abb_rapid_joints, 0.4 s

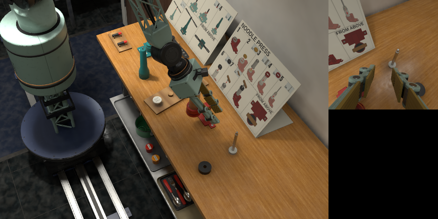R joints 64 42 110 109 14 52, 494 -784 970, 44 -37 -82, -67 -75 -1, 44. Torso joints 161. Camera -124 -1591 2241, 28 56 -78, 90 -44 0
MoveAbsJ [64.3,42.1,109.8,108.9,14.1,52.3], vmax, fine, tool0;
g_MoveTo 44.1;
Set_torso [160.8];

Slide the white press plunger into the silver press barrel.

MoveAbsJ [67.6,45.6,113.6,138.1,31.2,19.4], vmax, fine, tool0;
